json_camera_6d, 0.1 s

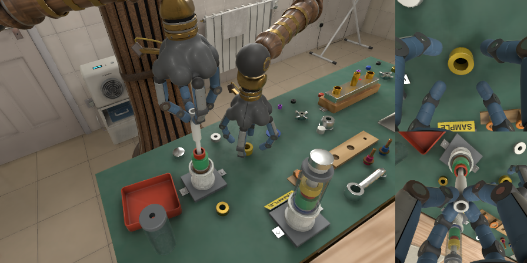R -9 -41 548, 11 74 67, 93 -32 20, 15, tips 0 -18 177, 18 -1 177, 1 17 177, -17 0 178. L 159 34 774, 9 74 67, 39 -65 66, 79, tips 0 49 179, 49 0 179, 0 -49 179, -50 0 179. Base. Camera 601, -10 -74 -67
{"right": {"position": [-0.009, -0.041, 0.548], "rotation": [-0.362, -0.596, 0.717, 0.926, -0.318, 0.203], "gripper": 0.015, "thumb": [0.000, -0.018, 0.177], "index": [0.018, -0.001, 0.177], "middle": [0.001, 0.017, 0.177], "ring": [-0.017, 0.000, 0.178]}, "left": {"position": [0.159, 0.034, 0.774], "rotation": [-0.918, -0.204, 0.339, 0.387, -0.646, 0.658], "gripper": 0.079, "thumb": [0.000, 0.049, 0.179], "index": [0.049, 0.000, 0.179], "middle": [0.000, -0.049, 0.179], "ring": [-0.050, 0.000, 0.179]}, "base": [0.000, 0.000, 0.000]}

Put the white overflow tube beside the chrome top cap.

{"right": {"position": [-0.015, -0.080, 0.515], "rotation": [-0.363, -0.598, 0.714, 0.926, -0.318, 0.204], "gripper": 0.000, "thumb": [0.000, -0.009, 0.172], "index": [0.002, 0.000, 0.168], "middle": [0.000, 0.003, 0.169], "ring": [0.000, 0.000, 0.168]}, "left": {"position": [0.152, 0.014, 0.750], "rotation": [-0.982, -0.143, 0.122, 0.187, -0.675, 0.714], "gripper": 0.079, "thumb": [0.000, 0.049, 0.179], "index": [0.049, 0.000, 0.179], "middle": [0.000, -0.049, 0.179], "ring": [-0.050, 0.000, 0.179]}, "base": [0.000, 0.000, 0.000]}
